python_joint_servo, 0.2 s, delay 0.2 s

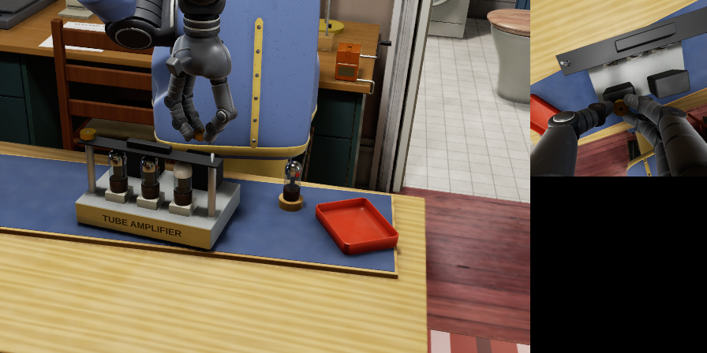R joints 142 25 -115 121 -65 40 -50, 580 -46 175, 0 1 -100, -59 -81 0, 13, tips 0 -18 176, 15 17 178, -15 18 178. Torso joints 452. Camera 1725 33 725, -87 3 -49, 1 100 5
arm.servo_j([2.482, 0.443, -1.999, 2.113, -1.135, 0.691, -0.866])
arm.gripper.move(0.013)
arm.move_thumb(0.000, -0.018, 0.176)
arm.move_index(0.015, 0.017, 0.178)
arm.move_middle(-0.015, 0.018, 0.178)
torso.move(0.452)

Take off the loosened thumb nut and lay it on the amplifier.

arm.servo_j([2.422, 0.454, -1.980, 2.150, -1.138, 0.627, -0.467])
arm.gripper.move(0.000)
arm.move_thumb(0.000, -0.009, 0.172)
arm.move_index(0.015, 0.010, 0.175)
arm.move_middle(-0.015, 0.011, 0.175)
